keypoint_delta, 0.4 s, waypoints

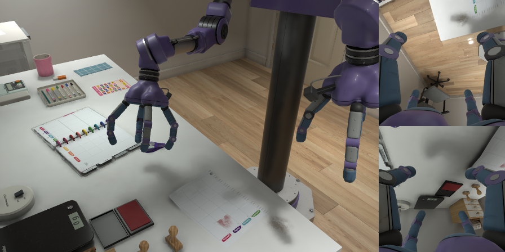R -145 588 820, -13 86 -49, 25 -45 -86, 150, tips 0 -89 179, 81 0 179, 0 81 179, -80 0 179. L 345 418 581, 16 99 -5, -88 17 45, 195, tips 0 110 179, 110 0 179, 0 -110 179, -110 0 179. Camera 726, 0 55 84, 100 1 0

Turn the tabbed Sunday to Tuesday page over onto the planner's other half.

R478501493443459495454530541t500515500i480500500m500481500r518500500 L500500500
